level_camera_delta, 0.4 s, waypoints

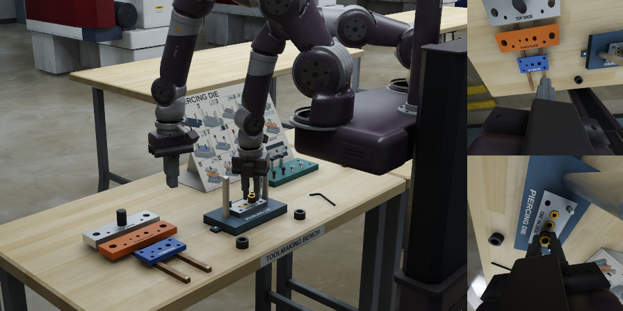R 48 673 1604, 4 99 14, -97 0 24, 21. L -148 551 1395, 0 100 0, 89 0 46, 0. Base. Camera 736, 0 33 94, 100 0 0

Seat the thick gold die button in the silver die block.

R500505500500500501479 B500500500
